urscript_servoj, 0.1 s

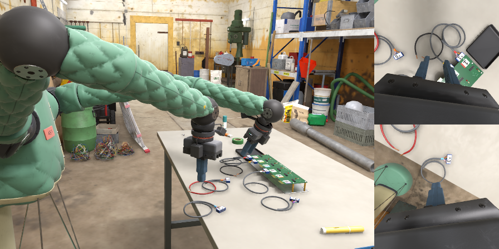R joints -36 129 31 116 113 -67 -4, 677 -361 116, 0 -1 -100, 74 -67 0, 0. L joints 102 -3 -113 47 111 -108 -8, 924 -80 92, -28 37 -89, 80 59 0, 35. Torso joints 496. Camera 488 -1224 507, 16 96 -25, 99 -16 2
servoj([-0.6302, 2.2477, 0.5405, 2.0327, 1.9705, -1.1736, -0.0663]) # right
rq_move(255) # right
servoj([1.7787, -0.0517, -1.9637, 0.8202, 1.9348, -1.8935, -0.1405]) # left
rq_move(173) # left
set_torso([0.496])

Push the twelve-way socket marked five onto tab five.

servoj([-0.7139, 2.3249, 0.6118, 2.0379, 1.9718, -1.1204, -0.1608]) # right
servoj([1.8147, -0.0289, -1.9719, 0.9660, 1.8449, -1.8336, -0.3523]) # left
